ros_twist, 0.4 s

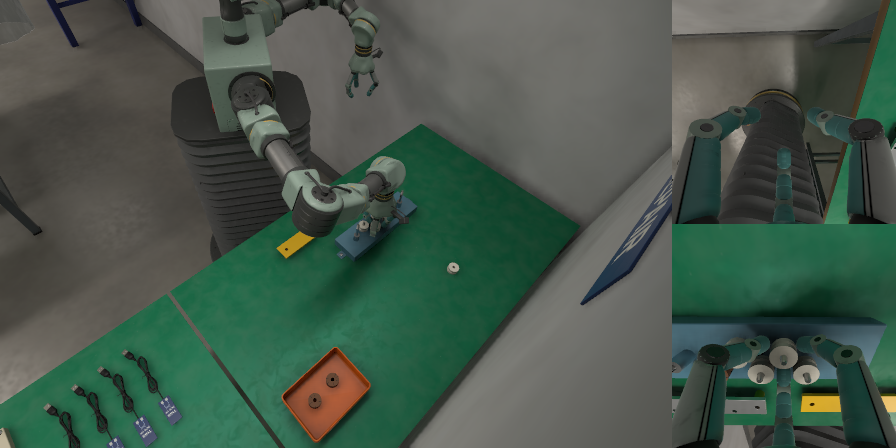R 358 -418 850, 0 0 -100, -100 -1 0, 36, tips 0 -27 146, 22 13 147, -23 13 146. L 441 137 949, 0 0 -100, 86 -52 0, 61, tips 0 38 146, 33 -19 146, -33 -19 147. Base. Camera 46 -1039 1787, 16 56 -81, 97 -22 4

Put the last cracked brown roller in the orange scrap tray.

right_twist: {linear: {x: -0.002, y: 0.001, z: 0.023}, angular: {x: 0.00, y: 0.00, z: 0.00}}
right_gripper: {position: 0.044}
right_thumb: {thumb_x: 0.000, thumb_y: 0.000, thumb_z: 0.000}
right_index: {index_x: 0.000, index_y: 0.000, index_z: 0.000}
right_middle: {middle_x: 0.000, middle_y: 0.000, middle_z: 0.000}
left_twist: {linear: {x: 0.000, y: 0.000, z: 0.000}, angular: {x: 0.00, y: 0.00, z: 0.00}}
left_gripper: {position: 0.061}
left_thumb: {thumb_x: 0.000, thumb_y: 0.000, thumb_z: 0.000}
left_index: {index_x: 0.000, index_y: 0.000, index_z: 0.000}
left_middle: {middle_x: 0.000, middle_y: 0.000, middle_z: 0.000}
cmd_vel: {linear: {x: 0.000, y: 0.000}, angular: {z: 0.000}}
